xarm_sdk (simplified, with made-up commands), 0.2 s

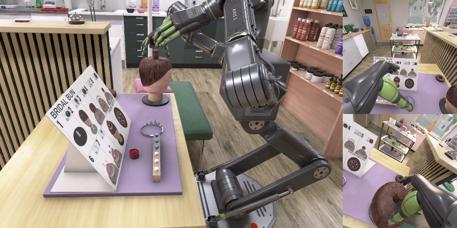R 410 -205 1001, 0 16 -99, 100 -4 0, 96, tips 15 -12 123, 24 106 124, 6 106 125, -10 41 66, -22 40 59. L 357 148 1140, 30 -53 -80, -92 -37 -10, 96, tips 15 12 123, 21 -106 124, 4 -106 125, -13 -107 122, -28 -104 102. Base. Camera 415 928 1285, -7 -88 -47, -100 6 3
right.set_servo_cartesian([410.2, -205.3, 1001.2, -179.8, -9.0, 87.4])
right.set_gripper_position(850)
right.move_thumb(14.8, -11.7, 123.1)
right.move_index(23.5, 105.6, 124.1)
right.move_middle(6.1, 106.0, 125.2)
right.move_ring(-9.9, 40.5, 65.6)
right.move_little(-21.8, 39.8, 58.7)
left.set_servo_cartesian([357.4, 148.2, 1139.5, -172.5, -36.7, -72.4])
left.set_gripper_position(850)
left.move_thumb(15.0, 12.0, 123.1)
left.move_index(21.1, -105.7, 124.2)
left.move_middle(4.0, -106.2, 125.3)
left.move_ring(-12.6, -106.9, 121.5)
left.move_little(-28.2, -104.4, 102.2)
base.move(0.0, 0.0, 0.0)

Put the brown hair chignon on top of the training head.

right.set_servo_cartesian([410.2, -205.5, 1001.3, -179.8, -9.0, 87.4])
right.set_gripper_position(846)
right.move_thumb(14.9, -11.9, 123.4)
right.move_index(23.5, 105.3, 124.0)
right.move_middle(6.0, 106.6, 124.8)
right.move_ring(-9.9, 40.0, 65.8)
right.move_little(-20.9, 38.8, 59.6)
left.set_servo_cartesian([357.6, 148.0, 1139.5, -172.6, -36.7, -72.4])
base.move(-0.1, 0.0, 0.0)
